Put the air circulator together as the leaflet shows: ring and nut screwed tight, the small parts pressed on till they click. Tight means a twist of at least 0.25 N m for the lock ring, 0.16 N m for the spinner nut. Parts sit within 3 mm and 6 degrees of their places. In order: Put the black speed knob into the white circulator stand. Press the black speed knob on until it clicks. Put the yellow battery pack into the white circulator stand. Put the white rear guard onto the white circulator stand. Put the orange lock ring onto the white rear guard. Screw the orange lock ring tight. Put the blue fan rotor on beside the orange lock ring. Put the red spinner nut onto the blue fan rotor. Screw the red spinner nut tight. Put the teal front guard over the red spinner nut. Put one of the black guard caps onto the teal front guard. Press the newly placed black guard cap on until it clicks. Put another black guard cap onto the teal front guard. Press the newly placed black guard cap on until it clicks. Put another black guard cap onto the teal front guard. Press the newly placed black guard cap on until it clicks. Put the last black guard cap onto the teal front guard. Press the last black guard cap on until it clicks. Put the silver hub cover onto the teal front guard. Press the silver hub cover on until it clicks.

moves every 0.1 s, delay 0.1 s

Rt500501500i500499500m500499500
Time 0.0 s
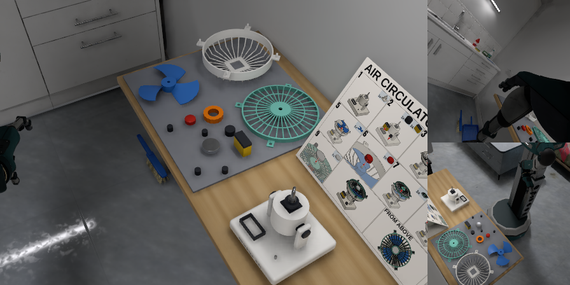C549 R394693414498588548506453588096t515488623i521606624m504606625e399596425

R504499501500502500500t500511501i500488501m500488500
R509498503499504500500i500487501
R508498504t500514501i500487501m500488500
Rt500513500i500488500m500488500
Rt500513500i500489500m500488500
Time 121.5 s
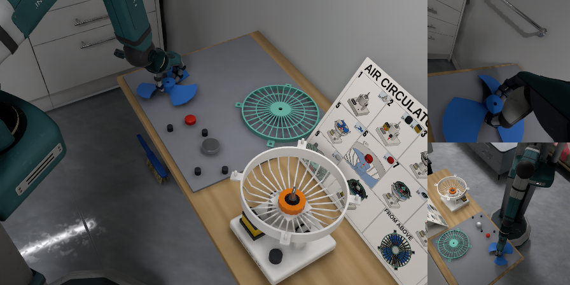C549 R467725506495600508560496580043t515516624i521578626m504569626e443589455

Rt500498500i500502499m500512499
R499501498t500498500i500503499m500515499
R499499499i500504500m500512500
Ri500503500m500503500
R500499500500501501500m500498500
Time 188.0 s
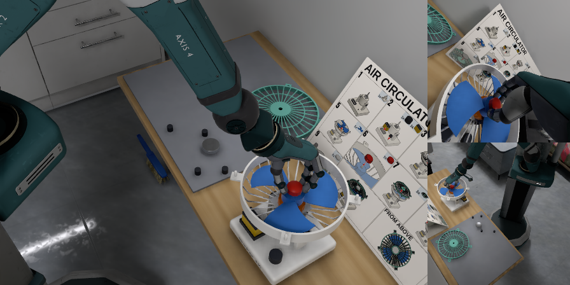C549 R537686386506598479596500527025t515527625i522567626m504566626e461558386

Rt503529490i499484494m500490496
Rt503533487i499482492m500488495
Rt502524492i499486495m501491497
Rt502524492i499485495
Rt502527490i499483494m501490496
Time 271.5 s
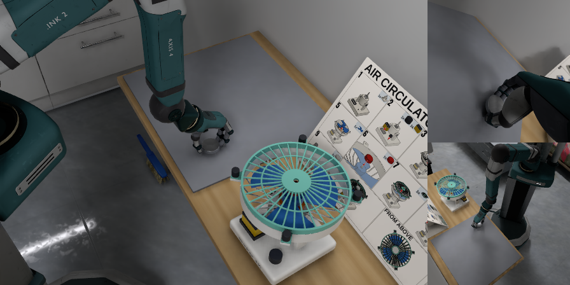C549 R497726449500600500585500552041t515517624i521573625m504573626e469586427

Rt501511499i500495499m500498499
Rt501514498i500493499m500496499
hold
R500495500t501513498i499491499m500494499
R500485500
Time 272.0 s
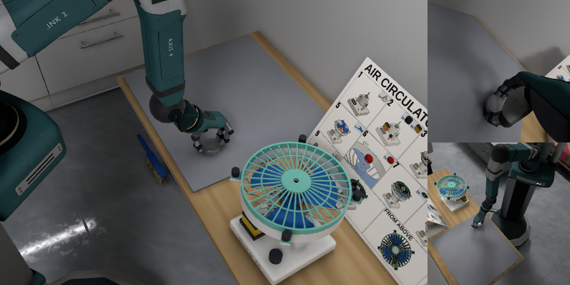C549 R496726448500600500585500552039t515519624i521573625m504573625e469586427

R503474495500502499500
R508464486500504500500
R514459478500507500500
R518458473500508500500
R520458470500509500500
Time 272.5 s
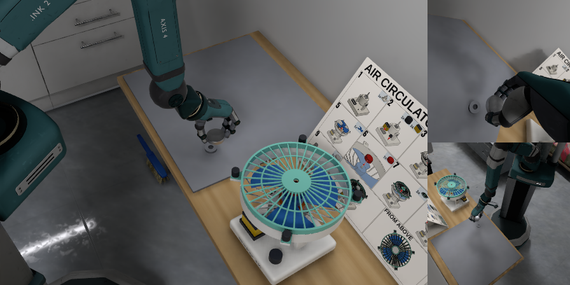C549 R501709442500600500589499546038t515519624i521572626m504573626e464572420

R520458469500509500500
R520458469500509500500
R520458469499508500500
R520458468499508500500
R520458468500509500500
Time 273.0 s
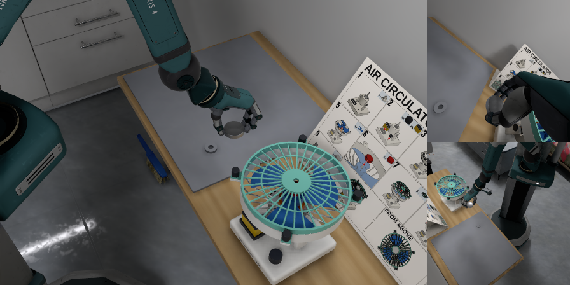C549 R511687426501600500595499531038t515519624i521572626m504573626e454554405

R522463465500509500500
R525470461499510500500
R528481457499511501500
R530491454500511500500
R530499452500511500500
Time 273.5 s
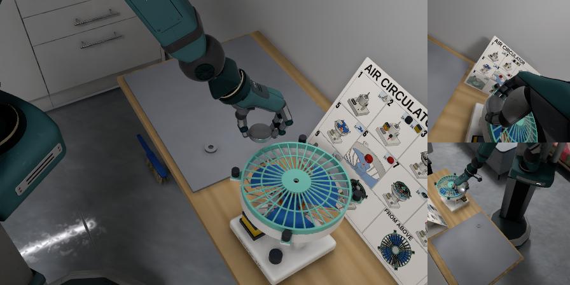C549 R523671407500600500599500513038t515519624i521572626m504573626e445546393

R530505453499510500500
R526507458499509500500
R519507468500507499500
R511505480500504499500
R504502490
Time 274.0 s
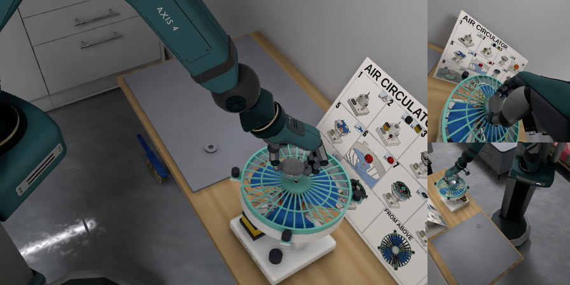C549 R536674387500600501600500497038t515519624i521572626m504573626e453551386

hold
R500500499
Rt500514498
hold
hold
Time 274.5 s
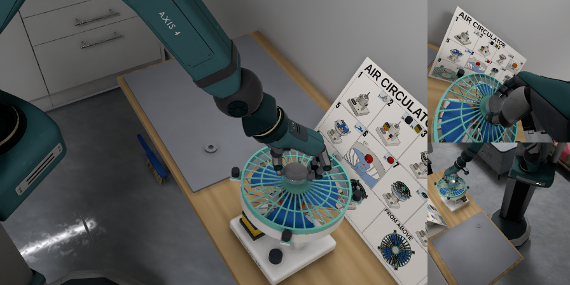C549 R537674386500600500600500496038t515519624i521572626m504573626e454552385

hold
hold
R501505501
R503509501500499500500
R503510501
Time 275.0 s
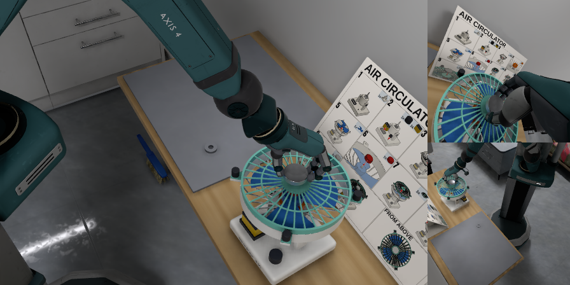C549 R537675386500600500600500496038t515519625i521572626m504573626e454552385

R502507500
R500503500500500500500
hold
hold
hold
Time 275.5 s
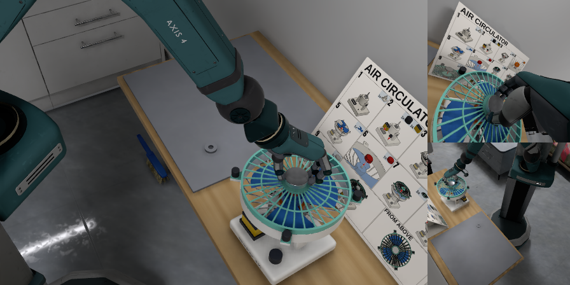C549 R538678386500600500600500497038t515519625i521572626m504573626e457554385

Rt500507499i500496499m500497499
Rt500501500i500500501m500499500
Rt500498500i500502500m500502500
Rt500496500i500504500m500504500
Rt500493500i500508499m500508500
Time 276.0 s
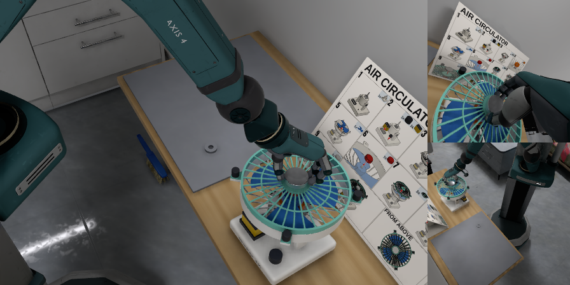C549 R538678386500600500600500497042t515517625i521574626m504574626e457554385

Rm500508500
Rt500498500i500504500m500505500
Rm500501500
Ri500499500m500499500
hold
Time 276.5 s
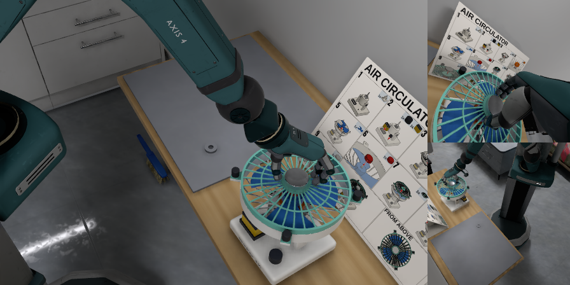C549 R538678386500600500600500497054t515513625i521581626m504582626e457554385

hold
hold
hold
hold
hold
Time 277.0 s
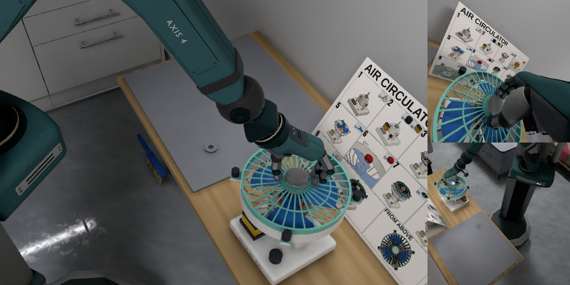C549 R538678386500600500600500497053t515513625i521580625m504581626e457554385

hold
R500497500
R500492500
R504489499
R512490498
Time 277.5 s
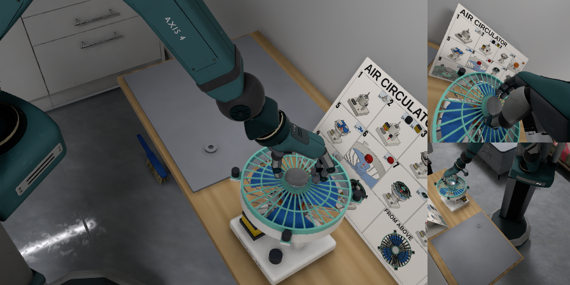C549 R538676386500600500600500497053t515513625i521580625m504581626e456553385

R519494497
R522497497500501500500
R517501497
R508505498
R502505499
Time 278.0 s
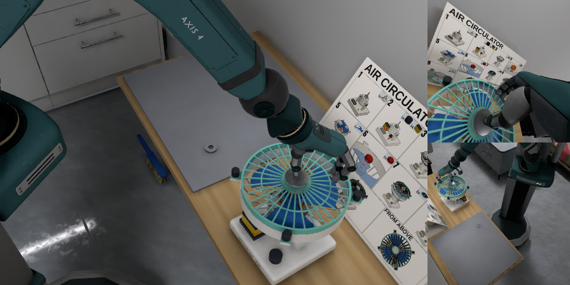C549 R547674384500600500600500496053t515513625i521580625m504581626e458556384

R500503500
hold
hold
R499504500t500501500
R499507500
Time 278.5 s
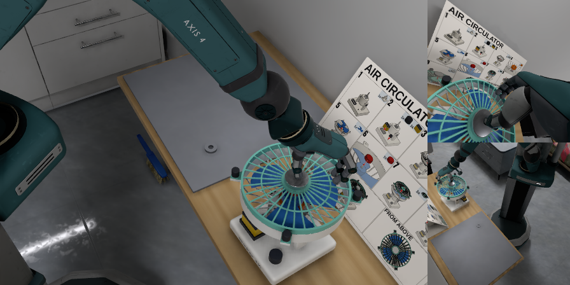C549 R547675384500600500600500496053t515513625i521580625m504581626e459556384

hold
Rt500501500
R500507500
hold
R499506500
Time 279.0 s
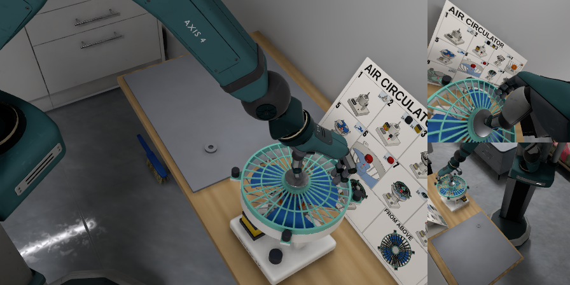C549 R547675384499600500600501496053t515513624i521580625m504581626e460557384

R499501500
R497496501t501501500
R488494502t501501500
R478496503500499499500t501500500
R478502503
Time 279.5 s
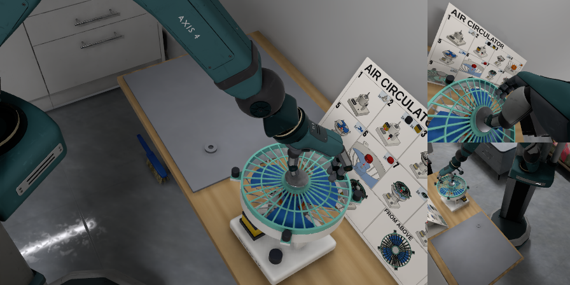C549 R543673385500600500600500496051t515514624i521580625m504581626e457555385

R484507502t500499500
R493510501
R497511500
R499507500
hold
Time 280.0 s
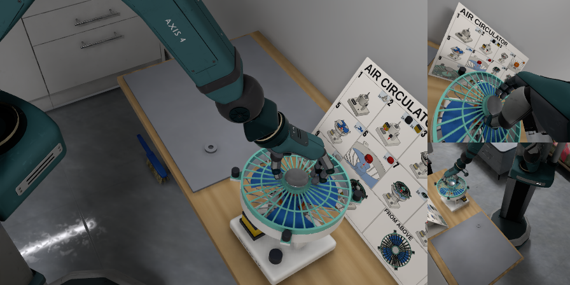C549 R538677386500600500600500497052t515513624i521580625m504581626e456554385

hold
Rt500505500i500495500m500494500
hold
Ri500495500m500494500
Rt500504500i500495500m500494500
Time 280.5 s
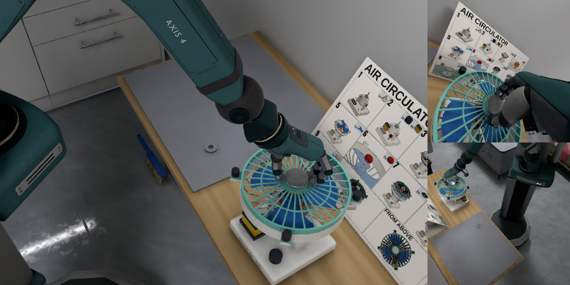C549 R538678386500600500600500497045t516516624i521577626m504577626e456554385

Rt500504500i500495500m500494500
Rt499500500i500495500m500497500
Rt500503499i500498499m500498499
R500501500t500509499i500495499m500497499
Rt501516497i500492498m500495498
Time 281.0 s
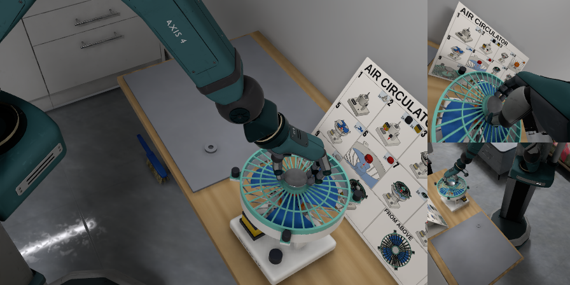C549 R538678386500600500600500497040t515518624i521572625m504572626e456554385

Rt501517497i500491498
Rt501517497i500490498m501493498
Rt501514498i499492499m501494499
Rt500511498i499493499m501495499
hold
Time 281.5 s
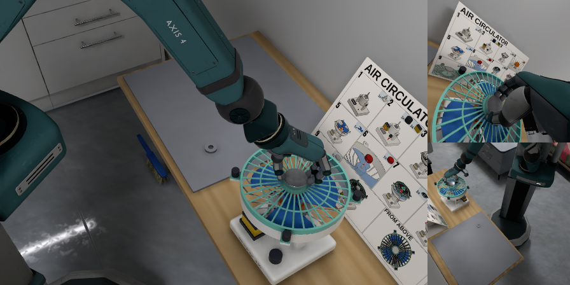C549 R538678386500600500600500497037t516519624i521572625m504572626e457554385

hold
R500499500
R499497500
hold
Rt500512498
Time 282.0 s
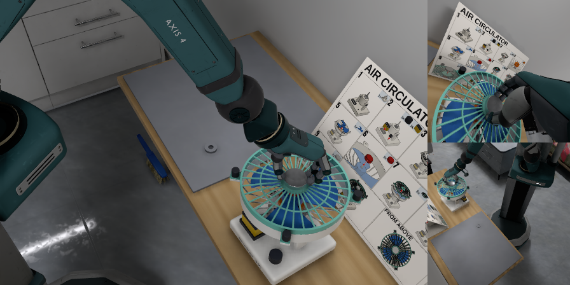C549 R538677386500600500600500497038t516519624i521572625m504572626e456554385

Rt501514497i500491498m500494498
Rt501516497i500490498m500493498
Rt501512498i500492498m500495498
R500499500t500504500i500498500m500498500
R500501500t500499500i499501500m500501500
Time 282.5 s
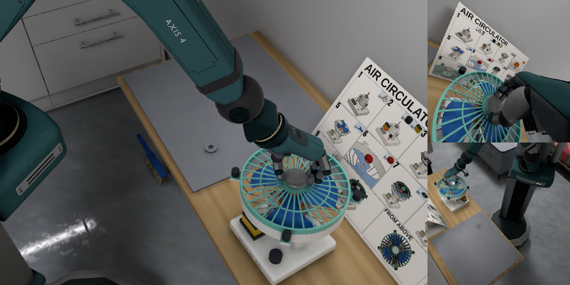C549 R538677386500600500600500497037t516519624i522572625m504572626e456554385

Rt500497500i499504500m500504500
Rt500495500i500505500m500506500
Rt500492500i500510500m500509500
Rt500495500i500507500m500506500
Rt500498500i500504500
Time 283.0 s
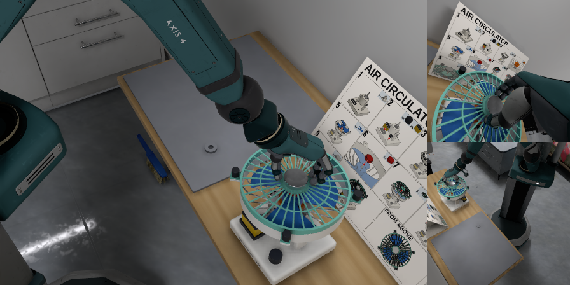C549 R538678386500600500600500497052t516513625i521580626m504580626e456554385

hold
Rm500500499
hold
R500499500
R500493500
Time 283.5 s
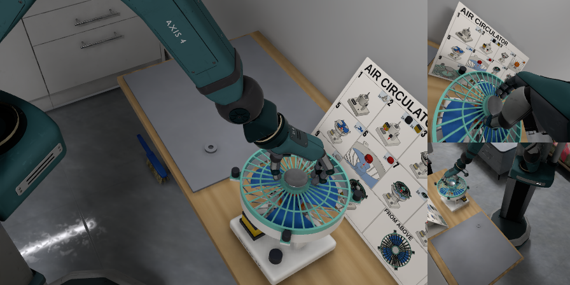C549 R538678386500600500600500497054t516512624i521582626m504581625e456554385

R498486500
R489479501
R478476501
R467475500
R460477500
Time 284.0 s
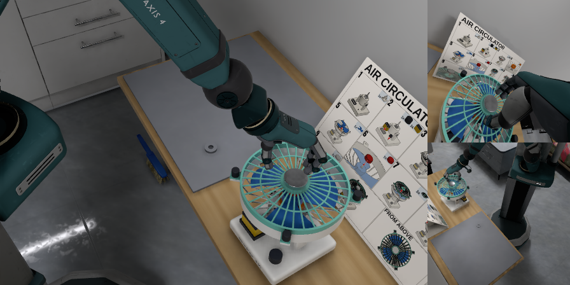C549 R531668386501600500600499497054t516512624i521582626m504581625e449548385

R458478501
R460480501500500501500
R469484500
R479490500
R490495500
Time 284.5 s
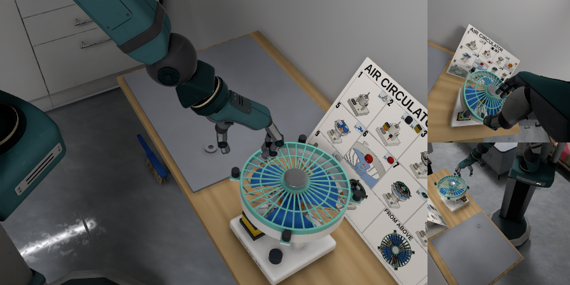C549 R512658386501600500600499497054t516512624i521582626m504581625e428538386

hold
R500500500
hold
hold
hold
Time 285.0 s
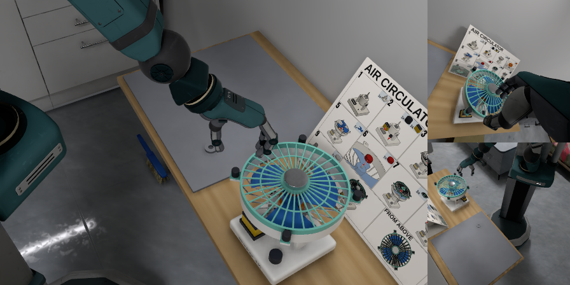C549 R510657386500600500600500497054t516512624i521582626m504581625e424537386

hold
hold
hold
hold
hold
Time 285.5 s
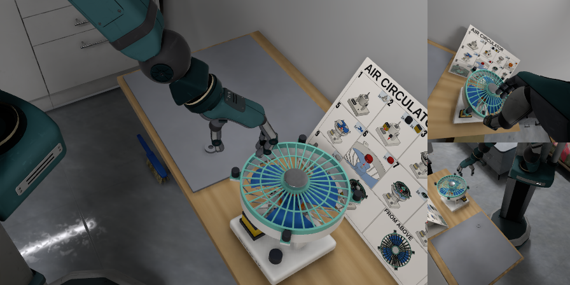C549 R510657386500600500600500497054t516512624i521582626m504581625e424537386

hold
hold
hold
hold
hold
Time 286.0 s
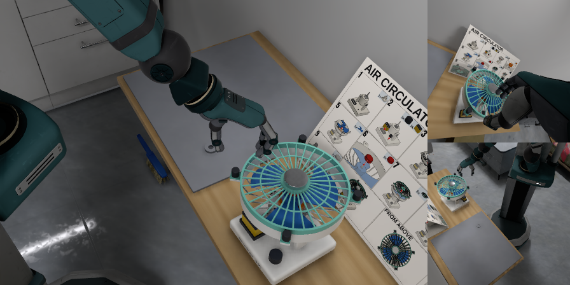C549 R510657386500600500600500497054t516512624i521582626m504581625e424537386

hold
hold
hold
hold
hold
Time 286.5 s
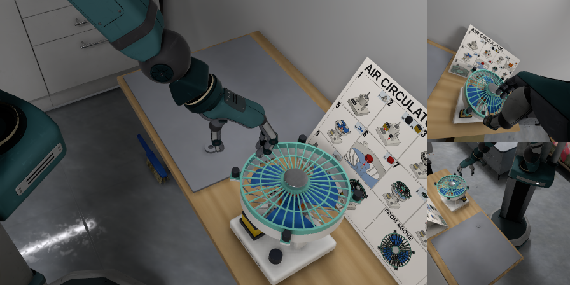C549 R510657386500600500600500497054t516512624i521582626m504581625e424537386

done
